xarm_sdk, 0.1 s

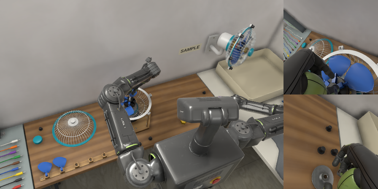R 357 -458 27, 0 0 -100, 92 -40 0, 22, tips 16 21 107, 17 73 107, 6 44 74, -10 40 66, -22 39 60. L 548 37 186, 1 -1 -100, -45 -89 0, 6, tips 15 -32 124, 16 -61 125, 6 -44 66, -10 -41 59, -22 -40 53. Base. Camera -281 403 1222, 58 -31 -76, -41 -91 6
right.set_servo_cartesian([357.4, -458.1, 27.0, -179.9, -0.1, 66.6])
right.set_gripper_position(197)
right.move_thumb(16.2, 21.1, 106.6)
right.move_index(16.6, 73.1, 107.5)
right.move_middle(6.1, 43.7, 74.2)
right.move_ring(-9.9, 40.1, 66.0)
right.move_little(-21.7, 39.2, 59.9)
left.set_servo_cartesian([548.3, 36.9, 186.0, -180.0, -0.9, -26.5])
left.set_gripper_position(50)
left.move_thumb(14.6, -32.2, 124.0)
left.move_index(15.7, -61.4, 125.3)
left.move_middle(6.4, -44.1, 65.8)
left.move_ring(-10.3, -41.2, 58.6)
left.move_little(-21.8, -40.5, 53.0)
base.move(0.0, 0.0, 0.0)

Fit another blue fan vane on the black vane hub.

right.set_servo_cartesian([357.5, -458.1, 27.2, -180.0, -0.1, 66.6])
right.set_gripper_position(200)
right.move_thumb(16.2, 20.9, 106.7)
right.move_index(15.9, 73.4, 107.7)
right.move_middle(6.1, 43.8, 73.9)
right.move_ring(-9.9, 40.1, 66.1)
right.move_little(-21.5, 39.2, 60.0)
left.set_servo_cartesian([539.9, 61.7, 212.2, -180.2, -0.3, -24.3])
left.set_gripper_position(58)
left.move_thumb(15.1, -31.5, 124.1)
left.move_index(15.6, -61.6, 125.3)
left.move_middle(6.4, -43.3, 68.8)
left.move_ring(-10.3, -40.3, 63.6)
left.move_little(-21.5, -39.9, 56.7)
